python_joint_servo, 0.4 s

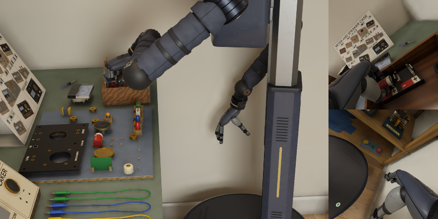R joints -44 21 -14 86 -5 -22 25, 71 -265 533, -33 -3 -94, 94 7 -33, 96, tips 15 -12 123, 21 106 124, 4 106 125, -13 107 122, -28 104 102. L joints 51 17 -86 108 3 -103 97, 490 21 876, 20 6 -98, -94 -27 -21, 12, tips 14 -28 124, 15 -65 126, 6 -45 63, -10 -42 56, -22 -42 51. Torso joints 742. Base. Camera -68 1772 1658, 19 -88 -44, -98 -19 -4
right.servo_j([-0.767, 0.368, -0.251, 1.505, -0.079, -0.389, 0.437])
right.gripper.move(0.096)
right.move_thumb(0.015, -0.012, 0.123)
right.move_index(0.021, 0.106, 0.124)
right.move_middle(0.004, 0.106, 0.125)
right.move_ring(-0.013, 0.107, 0.122)
right.move_little(-0.028, 0.104, 0.102)
left.servo_j([0.885, 0.304, -1.498, 1.876, 0.054, -1.789, 1.689])
left.gripper.move(0.012)
left.move_thumb(0.014, -0.028, 0.124)
left.move_index(0.015, -0.065, 0.126)
left.move_middle(0.006, -0.045, 0.063)
left.move_ring(-0.010, -0.042, 0.056)
left.move_little(-0.022, -0.042, 0.051)
torso.move(0.742)
base.move(0.000, 0.000, 0.000)

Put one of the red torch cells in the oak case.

right.servo_j([-0.766, 0.368, -0.251, 1.503, -0.079, -0.387, 0.437])
left.servo_j([0.922, 0.304, -1.477, 1.920, 0.096, -1.838, 1.673])
left.gripper.move(0.015)
left.move_thumb(0.014, -0.026, 0.124)
left.move_index(0.015, -0.067, 0.125)
left.move_middle(0.006, -0.046, 0.063)
left.move_ring(-0.011, -0.042, 0.056)
left.move_little(-0.022, -0.042, 0.050)
